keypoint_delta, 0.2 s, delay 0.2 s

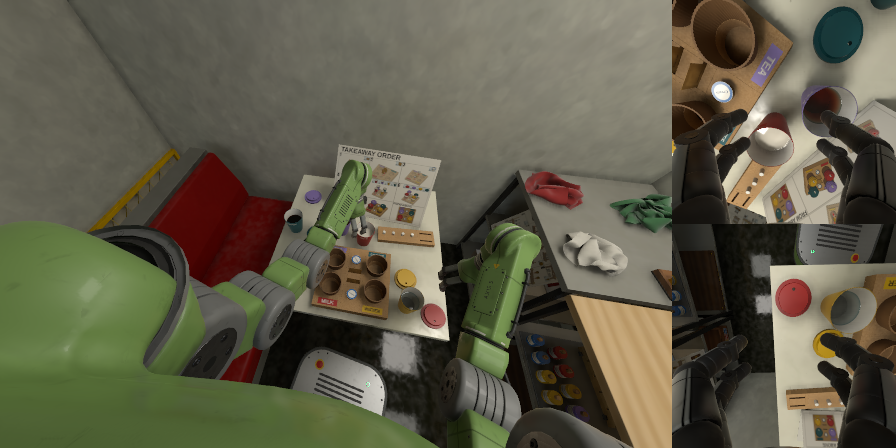R 378 672 242, 0 100 0, -98 0 18, 81, tips 19 -49 146, 18 49 146, -18 49 147, -18 -49 147. L 61 716 505, 0 100 -1, -40 1 92, 81, tips 19 48 147, 18 -49 146, -18 -49 147, -18 49 147. Base. Camera 848, 0 82 58, 100 0 0

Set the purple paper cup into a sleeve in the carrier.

R500500500504500499495500501t500500500i500500500m500500500r500500500 L466499553511500505490502498t500499500i500500500m500500500r500500500 B500500500
